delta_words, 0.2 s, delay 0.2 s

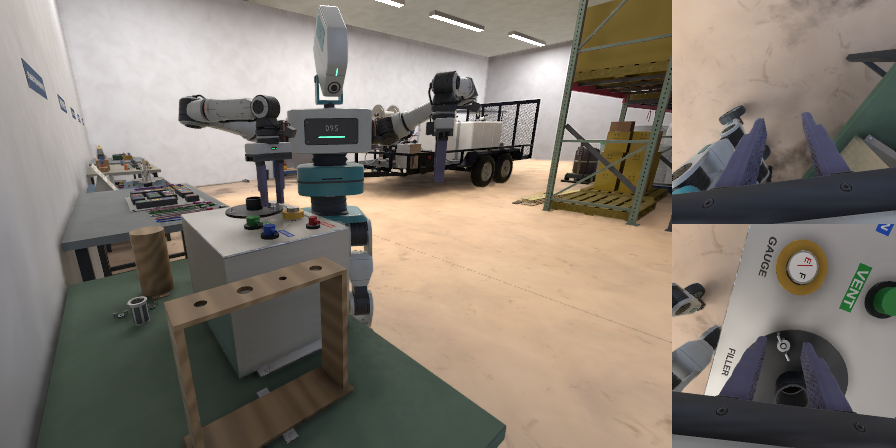R -190 191 901, 0 100 0, -67 0 -75, 45. L 308 134 941, 0 100 0, -22 0 -98, 47. Base. Camera 522, 0 28 96, 100 2 0

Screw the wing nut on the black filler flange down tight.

R right 1 ccw 51 L right 0 B500500500
